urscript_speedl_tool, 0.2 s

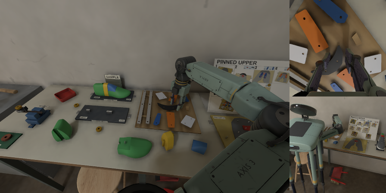R 185 453 484, 0 100 0, 63 0 -78, 44. Base. Camera 490, 0 63 77, 100 0 0

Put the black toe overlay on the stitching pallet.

speedl(in_tool([0.000, 0.001, 0.009, 0.00, 0.00, 0.00]), a=5)
rq_move(162)
set_base([0.000, 0.000, 0.00])
